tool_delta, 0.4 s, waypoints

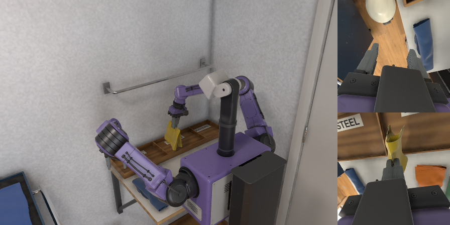R 6 813 1435, -21 98 0, 80 17 57, 4. L -277 849 1123, 0 100 0, 100 0 9, 64. Base. Camera 1001, -1 45 89, 100 3 0

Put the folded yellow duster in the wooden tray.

R547565512502498501496 L501500500500500500500 B500500500
